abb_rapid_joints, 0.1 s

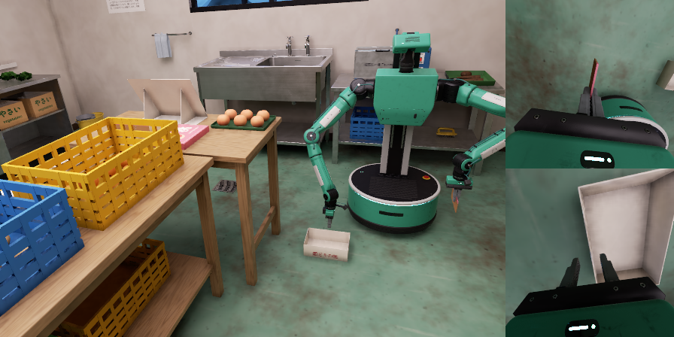R joints 35 41 -97 68 -125 37 135, 406 -354 134, 0 -1 -100, 100 5 0, 40. L joints 77 53 -114 109 69 -62 63, 484 286 446, 0 1 -100, 1 -100 -1, 2. Torso joints 342. Base. Camera 2277 -93 1435, -84 -34 -43, -34 94 -7
T_ROB_R: MoveAbsJ [35.0,41.5,-97.5,68.4,-125.3,37.5,135.4], vmax, fine, tool0;
T_ROB_R: g_MoveTo 39.9;
T_ROB_L: MoveAbsJ [77.4,53.4,-113.6,108.9,69.5,-61.5,62.9], vmax, fine, tool0;
T_ROB_L: g_MoveTo 1.8;
Set_torso [342.2];
Set_base [0.0,0.0,0.0];

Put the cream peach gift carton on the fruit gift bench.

T_ROB_R: MoveAbsJ [34.2,39.6,-97.3,64.7,-123.9,36.1,133.4], vmax, fine, tool0;
T_ROB_L: g_MoveTo 0.0;
Set_base [0.0,0.2,0.0];
